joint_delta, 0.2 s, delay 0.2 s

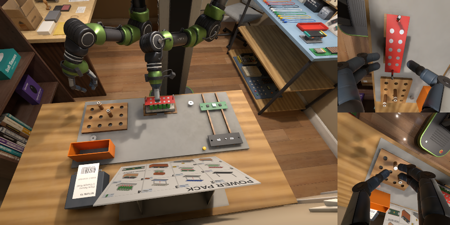R joints 37 -2 120 -13 -80 -162, 394 -487 162, 0 1 -100, -55 84 0, 18, tips 0 -18 146, 12 17 146, -12 17 147. L joints -55 18 87 -33 -82 -127, 436 -180 122, 1 2 -100, 100 0 1, 54, tips 0 36 134, 12 -35 135, -12 -35 135. Torso joints 693. Base. Camera 900 -199 688, -54 9 -84, 12 99 3

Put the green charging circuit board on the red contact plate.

R500500500500500500501t500501500i500499500m500500501 L500511544503453468501t500500500i500500500m500500500 B500500500
